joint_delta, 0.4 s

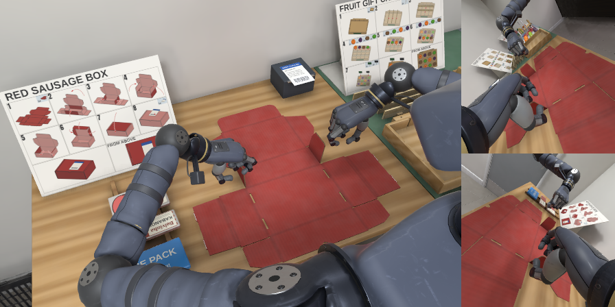R joints 66 55 -76 93 119 -59 -66, 504 -170 100, 1 18 -98, 0 98 18, 12, tips 17 28 107, 17 66 108, 7 43 74, -10 40 66, -21 39 60. L joints 50 45 -53 95 101 -69 -56, 504 128 100, 1 -19 -98, 0 98 -19, 12, tips 18 -28 106, 17 -66 108, 7 -43 74, -10 -41 66, -22 -39 60. Torso joints 701. Base. Camera -54 317 832, 65 -20 -74, -34 -94 -4

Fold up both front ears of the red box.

R421641494658519569458501t500500499i500500500m500500500r500500500l500500500 L374637525671518584495501t499500500i500500500m500500500r500500500l500501500 B500500500
